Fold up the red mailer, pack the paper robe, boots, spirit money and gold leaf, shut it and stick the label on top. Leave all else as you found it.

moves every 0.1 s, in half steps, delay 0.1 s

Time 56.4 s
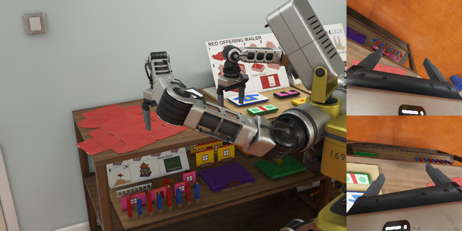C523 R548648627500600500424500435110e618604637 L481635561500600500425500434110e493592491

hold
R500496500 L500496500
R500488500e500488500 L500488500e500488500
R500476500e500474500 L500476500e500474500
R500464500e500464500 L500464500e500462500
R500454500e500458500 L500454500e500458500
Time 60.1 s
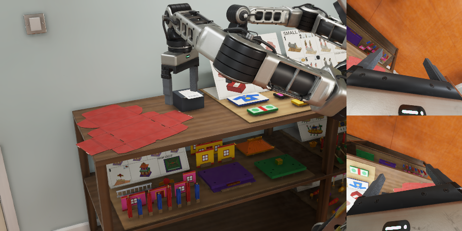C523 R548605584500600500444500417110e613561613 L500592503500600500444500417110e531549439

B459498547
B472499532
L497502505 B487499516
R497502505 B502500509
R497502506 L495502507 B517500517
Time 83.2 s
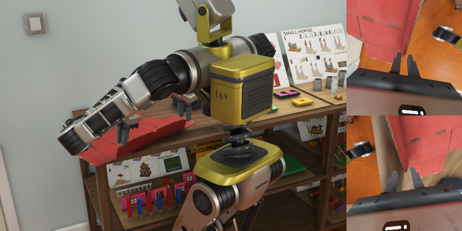C523 R500663632500598518433487573018e567622645 L441663577482598500568512428017e420622513

R482524517495498495500 L484524518495500497500
R487512512495498497486 L490512514497500496486
R493502505498500498500 L495504507
R498504502498496498500 L496504503498504498500
R491502507502476498500 L493504509498522500500
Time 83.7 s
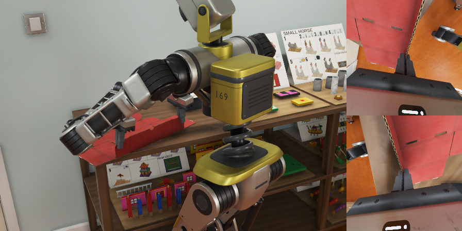C523 R497666635503599515432491573002e565622644 L438665580485599498568509427002e420623515

R484502512504452497500 L486504518496546503500
R472502516503426495500e488474518 L484502528495572505500e484474514
R462500515505408493500 L485502538495590505500e482470519
R457500508505398493500 L490502546495600507500e485472522
R454500500507392493500 L499502549493606507500e489476526
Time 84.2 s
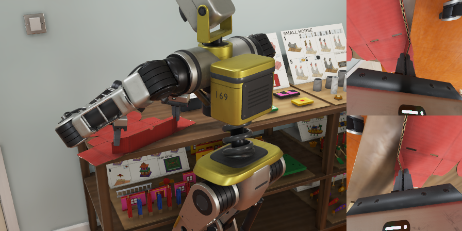C523 R489665639496598518401494514002e561616648 L435665588482598505507507400002e416616518

R452502490507390493500 L509502549493608507500e492478529
R453502482507390493500 L519502548493610507500e494478529
R458502473507390495500 L528504543493610509500e496480529
R465504466507390495500 L535504538495608509500e498482527
R472504461507390493500 L542506528493608507500e497484525
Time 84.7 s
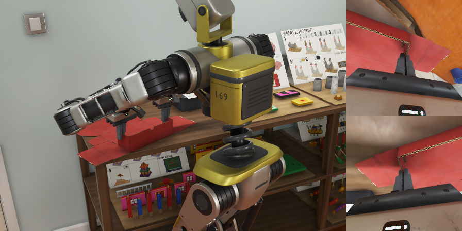C523 R478664635486598515428500430002e555611650 L439664598486598515426500433002e415611524

R480506456507390493500 L545506520493608507500e499486524
R490506455507394493500 L548508510493606507500e499486520
R498506456505398493500 L547508502493602507500e498484518
R505506463505414493500 L540508497495586507500
R509506475503436495500 L531508494495564505500
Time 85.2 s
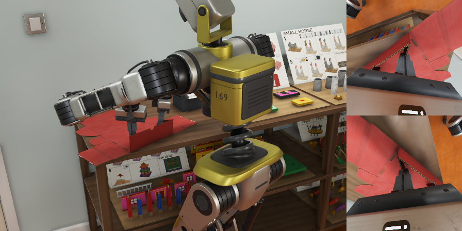C523 R475665623482598504522508403002e550606652 L451665601498598518404493528002e414606530

R506506485501462496500 L519508493497540505500
R503504495502486498514 L508506497498516502514
R499504508498518500500 L494506501500480500500
R495502521496552503500 L477504507502446498500
R495496535495576505500 L467502507503422495500
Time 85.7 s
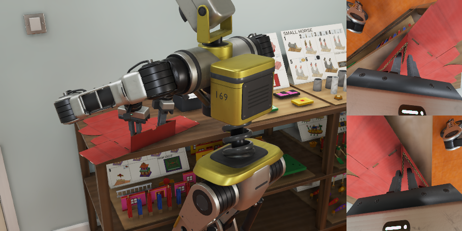C523 R475666623482598503527508404016e550606652 L452665601499598518406493533016e414606531

R499490538495588505500 L460496503505410495500
R507482539495592505500 L459482494507406495500
R513474537495592507500e514500502 L462474487505408495500e496500484
R519466532495582507500e515494504 L468466484505418495500e494494489
R520460528497568505497e513490506 L476460487506436497513
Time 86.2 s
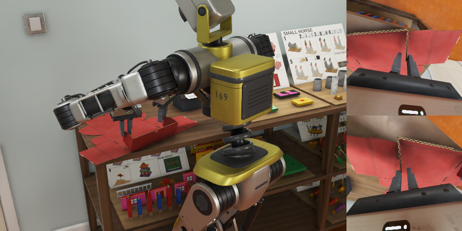C523 R477661632483598513449503414016e553608651 L442661600489598517411498454016e414609527

R515452532496546501500 L486454504504484497500
R506450542494526497496 L496454529504536497521
R499472563491512493500 L501474550502576500500
R493500580490502489500 L505500564502600500519
R490512588488498489500 L505514568504608499500
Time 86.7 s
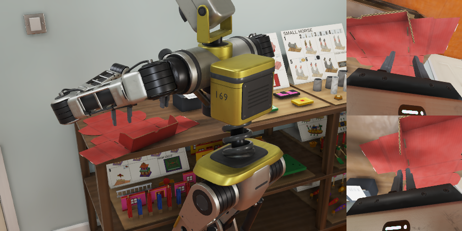C523 R479651645490599511425500434010e555604653 L440652606495598521404501472062e413604528

R489512580489496491500 L503514562504602499500
R495506551 L501508536504566501500
R498502518500500498503
R500500500502500500503 L500498500
R500500498500500500495
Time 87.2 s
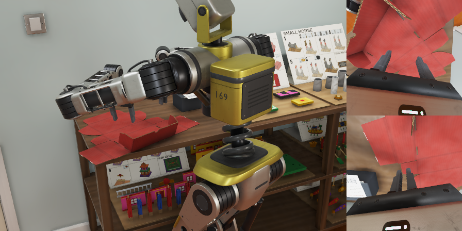C523 R477653659495600505426500433013e552602653 L440654616508597523405501530067e414603535

R500502500500500500500 L500500502500500500500
hold
hold
hold
R496506533495498497495 L501506522502540500517
R495510563493498493500 L502510544502578500523
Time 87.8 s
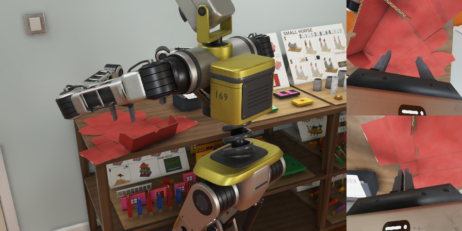C523 R477653659495600505426500432000e551602653 L440654617509597523406501533067e415603536

R494508561493500493500 L502510544502574500500
R495504539495500495500 L502506528502548500500
R497500519 L502502512502524502500
L501500504
hold
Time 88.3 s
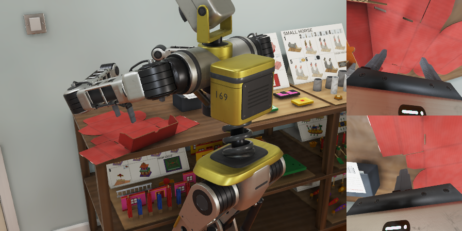C523 R476655670500600500427500432000e546601652 L441656625519597518431500572090e418603544

hold
hold
hold
R502522502 L502520502500502500500e502502502
R503546504500502500500 L506544503500504500500e506512503
R505568505500504500500 L508564503500506500500
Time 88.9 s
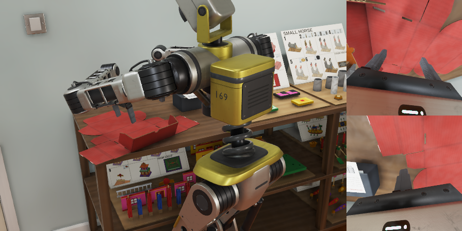C523 R476656671500600501427500432000e546601652 L441657625518597518431500573090e419603544

R505574505500506500500 L508570503500506500500
R505566505500506500500 L508562503
R503550506500504500500 L506546503500502500500
R502534502e497506496 L504534501500502500500
R500526498 L502526502
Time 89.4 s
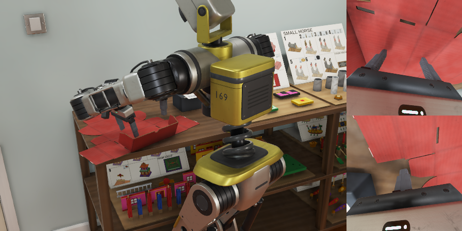C523 R478674672500600500424500435000e545608649 L443674626519597517435500576090e423610546

R496514499 L500520500
R491506495 L500524500
R486504490
R484504488498500502500
R486500490495500505500
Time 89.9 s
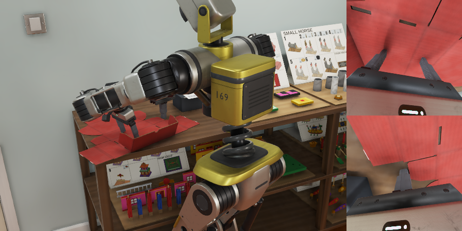C523 R477676671500600501424501435000e544609649 L443675626520597517435500576090e423611546

R489492493491500509500 L500524500
R489484491486500516500
R486478490481500523500 L500524500
R484476488477498525500
R480474485477498525500
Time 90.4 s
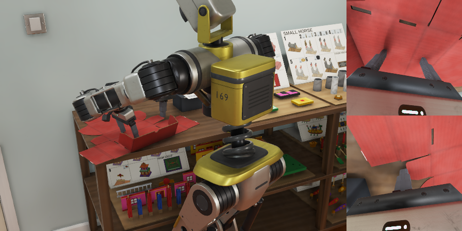C523 R476673670490599493424488437000e548609650 L443675626519597516435500576090e423611546

R477474483477498525500
R475478479479498523500
R475484477484500518500
R472488476489500512500
R473492480
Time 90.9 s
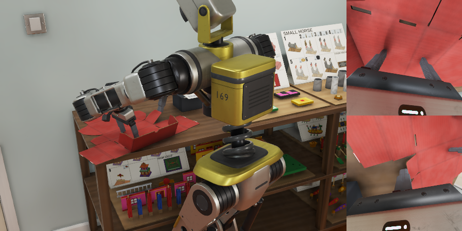C523 R472667667471593477429463440000e553610650 L443675626519597517435500576090e423611546

R473494481
R473492480502500498500
R471492478503500495500
R466500474505500493500
R464510473505500493500
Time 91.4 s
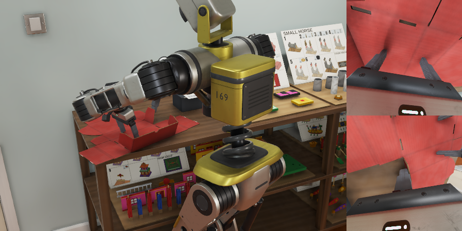C523 R464664660471593477429463440000e547610649 L443675626520597517435500576090e423611546

R464520473509500489500
R466526474510500486500
R471530480512500486500
R480532485512500486500
R486530490509500489500e468496486
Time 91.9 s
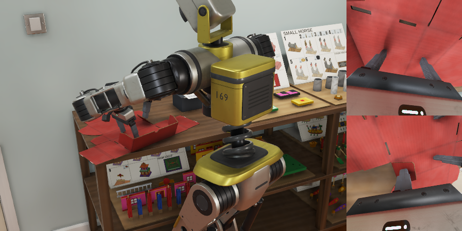C523 R457669654480597484426475438000e537610645 L443675626520597517435500576090e423611546

R491524495505500491500
R496500501503500495500
R498470502
R503442506
R512428511
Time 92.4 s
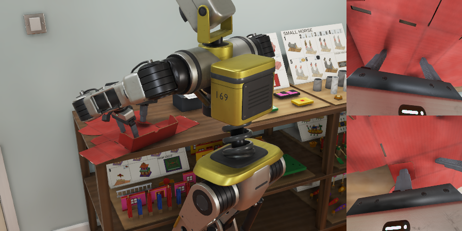C523 R455670652487599490425483436000e532609644 L443675626520597517435500576090e423611546

R545426522504500497500
R583436531507500495500
R612462539512500496500e609478542
R629490541514500496500
R634520538514500496500
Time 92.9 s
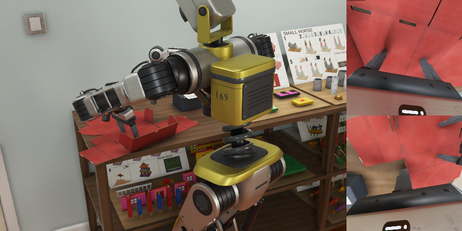C523 R471652658488599495424488436000e548602653 L443675626520597517435500576090e423611546

R631540530514500496500
R624554523514502496500
R612558519512502498500
R583548513508500499500
R552532509504500497500
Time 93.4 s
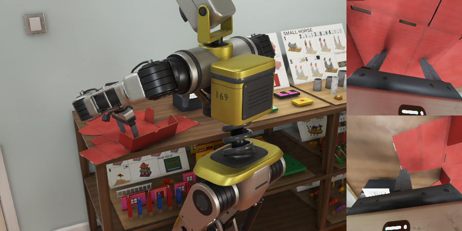C523 R507663665490599510424499436000e585602651 L443675626520597517435500576090e423611546

R523516505502500498500
R508508503
hold
hold
hold
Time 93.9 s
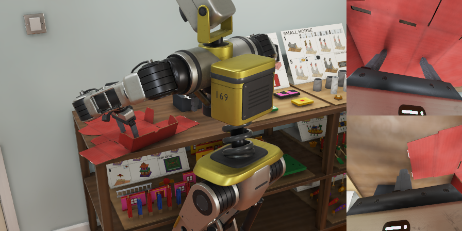C523 R512666666491599511424500435000e587602651 L443675626520597517435500576090e423611546

hold
R496502503
R496504503
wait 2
R498502502
hold
R496512503
R496528501
R496538499
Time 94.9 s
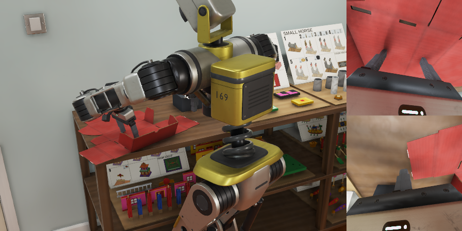C523 R511667666491599511424500435000e587602651 L443675626520597517435500576090e423611546

R496536499
R496532501
R498530500
R496522499
R494512497
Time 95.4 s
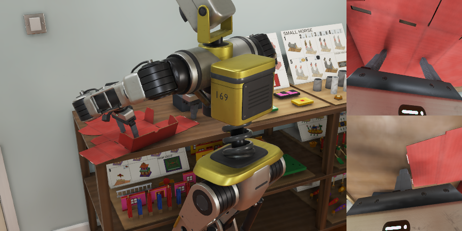C523 R511676665491599511424500435000e585606650 L443675626520597517435500576090e423611546

R489510493
R482510488e486502504
R480508487497500505500
R482502486493498509500
R488496489488496514500
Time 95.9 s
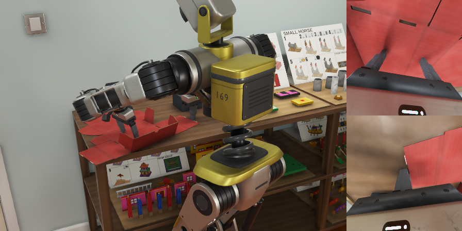C523 R509676664491599511423501436000e584606650 L443675626519597517435500576090e423611546

R488486489482496519500
R484476488479496523500
R482472486477494525500
R477472483476494528500
R475476481477494525500
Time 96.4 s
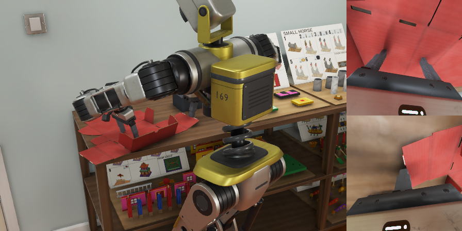C523 R508671663474596496428477435000e591603649 L443675626519597516435500576090e423611546

R473480478479494525500
R468484476479494525500
R466490472481496521500
R463498469486498514500
R459502467491498509500
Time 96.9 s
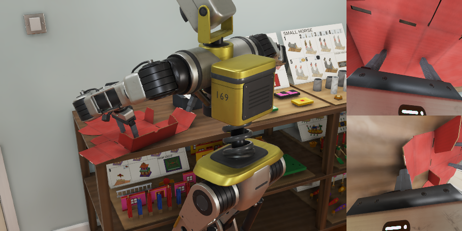C523 R504665660457588481436456438000e594602648 L443675626519597516435500576090e423611546

R464494473
R466482472
R461468469
R459462467
R457458466
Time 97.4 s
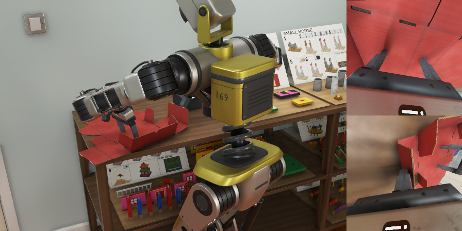C523 R494660652454586478438451439000e588604649 L443675626520597517435500576090e423611546

R452462462500500500500e463494513
R448470459503500495500
R446484457505500493500
R445496455505502493500
R470498476503502495500
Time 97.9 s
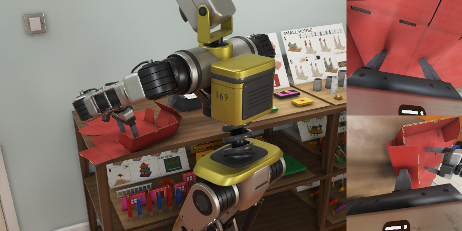C523 R481652641457588480436455438000e575605653 L443675626520597517435500576090e423611546

R512492513502500498500
R542486539502500498500
R551482545502500498500
R542470539501500496500 L500518500
R528452528503500494500 L500506500
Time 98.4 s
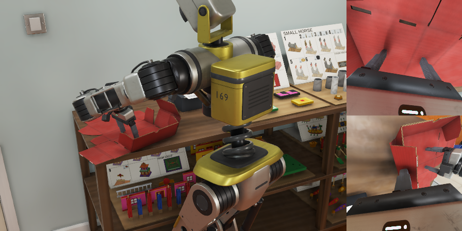C523 R486649644459589482435458437000e580602652 L443675626520597517435500576090e423611546

R497454510512482496520 L494474499500494500494
R458478490520446501500 L485426494498484500500
R432498475525420505540 L468400486494460501481e467448482
R425506472527410504521 L444414473488432500500
R425508472527410506521 L429436465484414500480
